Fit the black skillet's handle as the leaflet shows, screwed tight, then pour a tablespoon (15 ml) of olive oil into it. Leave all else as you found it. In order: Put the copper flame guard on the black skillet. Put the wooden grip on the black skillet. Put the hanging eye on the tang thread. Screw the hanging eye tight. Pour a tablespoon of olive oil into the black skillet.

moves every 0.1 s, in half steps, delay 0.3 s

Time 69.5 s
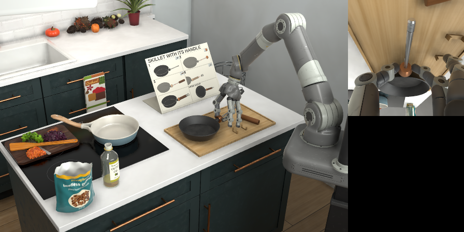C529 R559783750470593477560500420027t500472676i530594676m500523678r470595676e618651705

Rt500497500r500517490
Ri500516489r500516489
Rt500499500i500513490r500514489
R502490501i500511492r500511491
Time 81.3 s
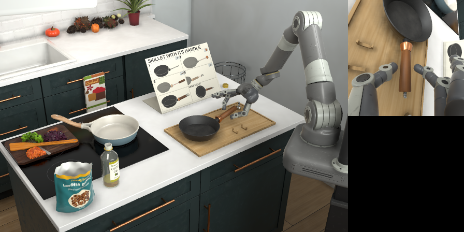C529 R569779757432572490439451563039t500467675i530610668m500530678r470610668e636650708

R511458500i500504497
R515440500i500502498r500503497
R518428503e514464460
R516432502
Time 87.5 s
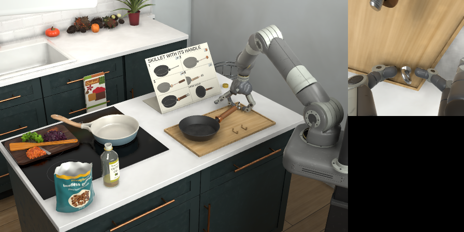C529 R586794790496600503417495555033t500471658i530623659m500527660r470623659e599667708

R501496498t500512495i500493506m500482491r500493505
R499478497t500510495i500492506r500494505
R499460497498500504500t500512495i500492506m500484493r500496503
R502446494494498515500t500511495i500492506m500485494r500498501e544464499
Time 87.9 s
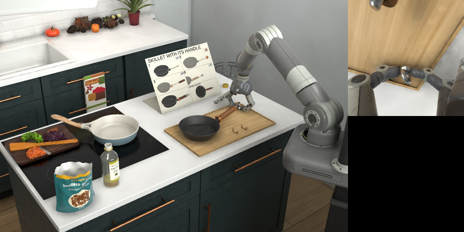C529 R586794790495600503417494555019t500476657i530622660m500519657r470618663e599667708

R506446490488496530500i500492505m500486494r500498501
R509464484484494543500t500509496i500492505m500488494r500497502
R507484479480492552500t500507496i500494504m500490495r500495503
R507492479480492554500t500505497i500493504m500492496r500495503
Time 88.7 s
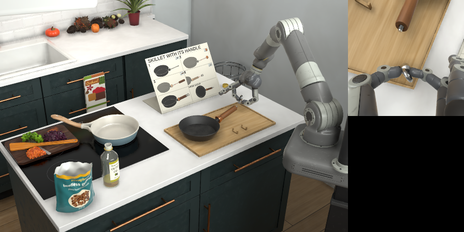C529 R587781785457590487420470552016t500478658i530604673m500518659r470605672e623660714

R505496483483488541500r500496502
R503496482483486536500i500499500r500494503
R503496482484486532500t500503499i500499500
R501496481485486531500i500498500e549566523
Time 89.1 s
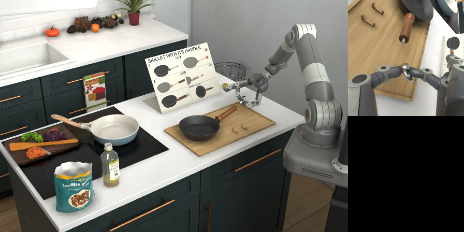C529 R587779780431567473431450552017t500478657i530600674m500518659r470602673e640669722

R501496483485488526500t500504499i500497501m500494498r500497501
R502496486486488522500i500496502
R499496487489488521500
R497498486490490518500
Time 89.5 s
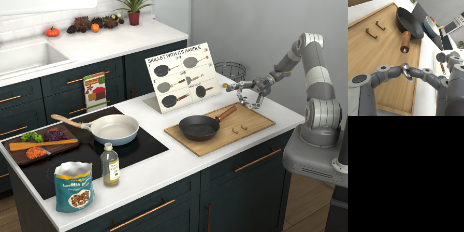C529 R587777776421545459439440552017t500478658i530598675m500518659r470596676e650683728

R497498486492492514500
R491500485494494510500i500501499m500496498r500502499
R488502486497496507500i500503499r500503499
R492502492i500504498r500504498
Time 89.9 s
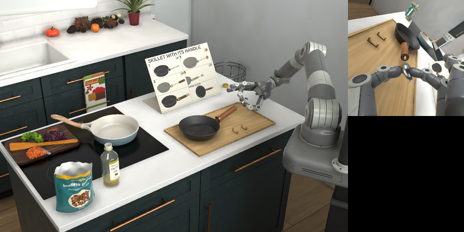C529 R587776773419529449444436552016t500478658i530595677m500518659r470594677e655694731

R499500497499500502500i500504498r500504498
R500500500i500503498r500504498
Ri500503498
R498500499499502502500
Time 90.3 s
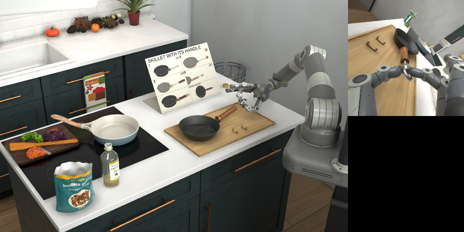C529 R586776770419523446446434552016t500478658i530597675m500518659r470597676e655698732

R495502496498506506500i500502499r500502499
R492504492496510509500
R490506494496512509500
R490504494496510509500
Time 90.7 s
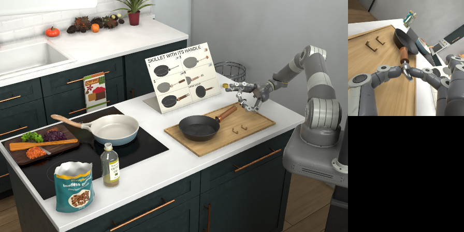C529 R585776770419522446447434553016t500478658i530600673m500518659r470600674e656698732

R492504494497508507500
R495504496498506506500
R495502496498504504500
R492502494
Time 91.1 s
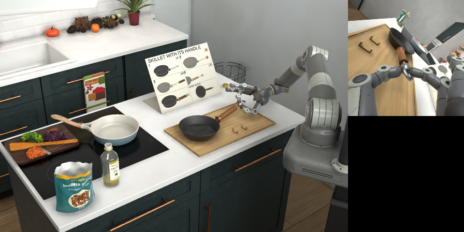C529 R583777769413515452456432558016t500478658i530602673m500518659r470601673e658699732

R490502494
R492502492
R494502493
R495500496
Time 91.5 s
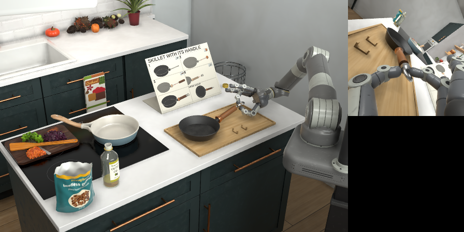C529 R582777768412511455460431561016t500478658i530602673m500518659r470601673e659699732

R495500496
R495502496497500497500
R496500498489504491500
R497500497480506485500
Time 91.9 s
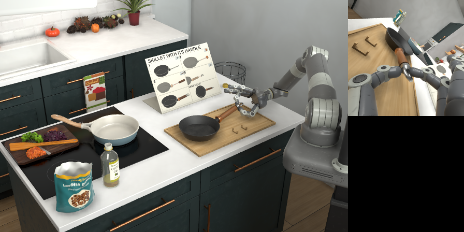C529 R580778767412511454460431561016t500478658i530602673m500518659r470601673e658699732

R497500497470510479500i500499501m500495498r500499500
R497500497463512474500i500497502r500497501
R497500497462512471500i500495502m500494498r500496502
R497500497462512471500r500496502
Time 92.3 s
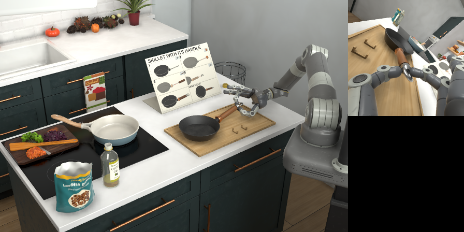C529 R580778766411513456457439567016t500478658i530602673m500518659r470601673e657696732

R497500497461512473500i500496502
R497500497461512473500r500497501
R497500497469510476500e493480495
R497500497477508482500
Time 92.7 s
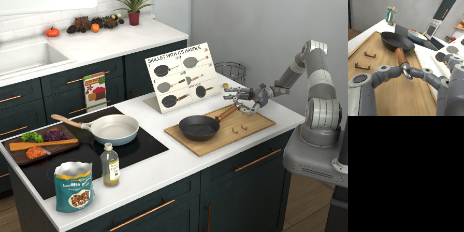C529 R580778766411520460455471584016t500478658i530597675m500518659r470598675e655690730

R496500498489504491500
hold
hold
Ri500499500
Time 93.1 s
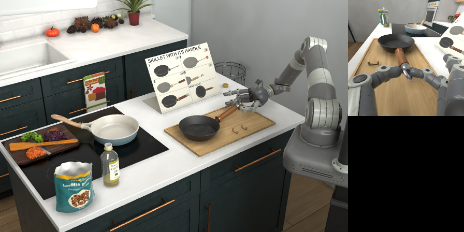C529 R580778766411526461460500592016t500478658i530595676m500518659r470595676e654686729

Rt500500503m500497502r500500501
Rt500485514i500498500m500515514r500498501
Rt500457522i500498501m500544522r500497502
R497502497t500439516i500497502m500558518r500496502
Rt500447505m500555504
Ri500498501
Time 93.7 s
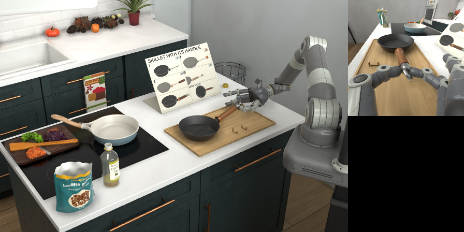C529 R580778766412526461460501592021t500476662i530594676m500520663r470595676e653686729

Rt500486497m500516496
hold
Rt500495499i500499500m500501500r500499500
R504498502498498499500t500509499i500491500m500490500r500490500
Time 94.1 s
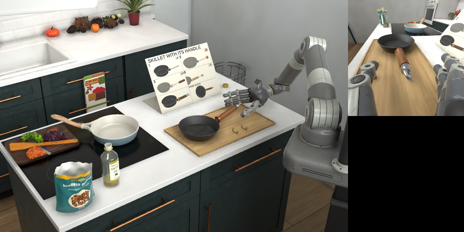C529 R580778766412526461460501592145t500416678i530591678m500585680r470591678e653686729

R505498504498496499500i500488500m500488500r500488500
R507498505498494499500i500489500m500489500r500489500
R507498505498494499500t500507498i500490499m500490499r500490499
R507496505498494499500t500506499i500490499m500489499r500490499
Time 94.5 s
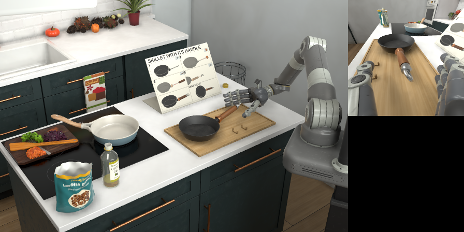C529 R580778766412526460459502591152t500412677i530588679m500587679r470588679e653686729

R505496504498494499500t500506500i500489500m500489500r500489500
R504496506498494499500t500507500i500488500m500488500r500488500
R505498504498492499500t500507500i500488500m500487500r500488500
R507498505500492500500t500508500i500488500m500488500r500488500
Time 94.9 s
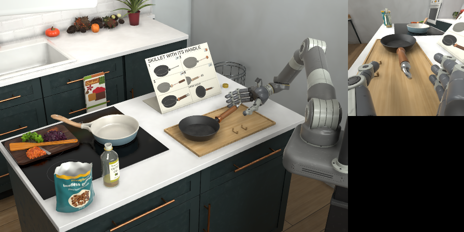C529 R581778767414526456455503589124t500424676i530572678m500571678r470572678e653688730

R507496505500494500500t500508500i500488500m500488500r500488500
R507496505498494499500t500509500i500488500m500488500r500488500
R507498505498494499500t500510500i500488500m500488500r500488500
R505500504497494501500t500511500i500488500m500488500r500488500e485514505
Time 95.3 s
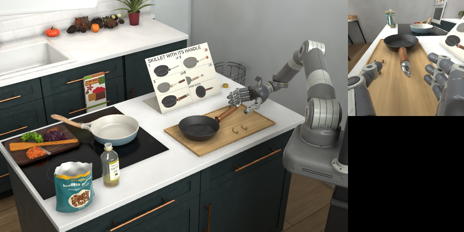C529 R583777768417526451450504587102t500431676i530558678m500556678r470558678e653691731

R503498503497496501500t500511499i500488500m500488500r500488500e459506505
R503496503501496498500t500511500i500488500m500489500r500488500e445496503
R509494504505496498500t500511500i500495500m500495500r500495500e444490498
R509494504t500512500i500495500m500496500r500495500e464494498
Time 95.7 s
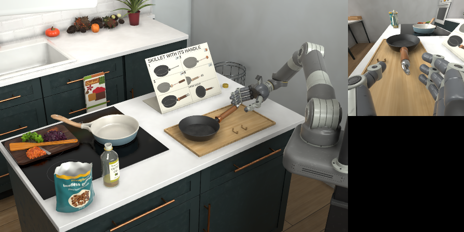C529 R584777769419526447447506584078t500441676i530544678m500542678r470544678e652694732

Rt500512500e487500499
Rt500512500
Rt500503500i500497500m500498500r500497500
Rt500508498i500495499m500495499r500495499
